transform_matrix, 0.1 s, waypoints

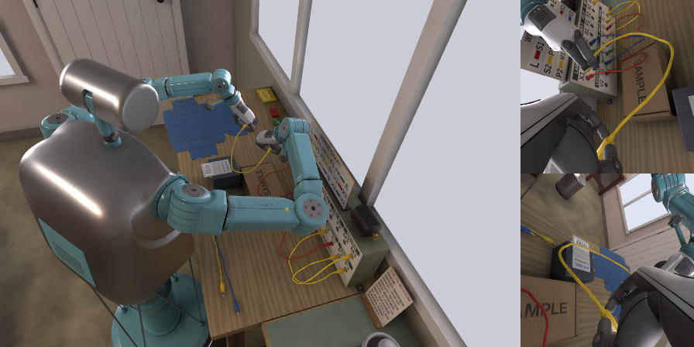R 534 -191 977, 36 2 -93, -6 100 0, 2, tips 17 34 106, 18 58 107, 7 45 63. L 591 -40 977, 29 18 -94, -4 98 17, 2, tips 17 -34 106, 19 -57 107, 6 -45 63. Base. Camera -243 -623 1800, 59 35 -73, 54 -84 3
right matrix: -0.931 -0.056 0.360 0.534 -0.053 0.998 0.017 -0.191 -0.361 -0.003 -0.933 0.977; gripper: 0.002; thumb: 0.017 0.034 0.106; index: 0.018 0.058 0.107; middle: 0.007 0.045 0.063
left matrix: -0.957 -0.043 0.288 0.591 0.010 0.984 0.178 -0.040 -0.291 0.173 -0.941 0.977; gripper: 0.002; thumb: 0.017 -0.034 0.106; index: 0.019 -0.057 0.107; middle: 0.006 -0.045 0.063
base: 0.000 0.000 0.000

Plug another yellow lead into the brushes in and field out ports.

right matrix: -0.932 -0.056 0.359 0.535 -0.053 0.998 0.016 -0.191 -0.359 -0.004 -0.933 0.977; gripper: 0.000; thumb: 0.017 0.037 0.105; index: 0.019 0.054 0.105; middle: 0.007 0.044 0.063
left matrix: -0.956 -0.043 0.289 0.590 0.009 0.984 0.177 -0.041 -0.292 0.172 -0.941 0.977; gripper: 0.000; thumb: 0.018 -0.039 0.105; index: 0.020 -0.052 0.105; middle: 0.006 -0.044 0.063
base: 0.000 -0.001 -0.187
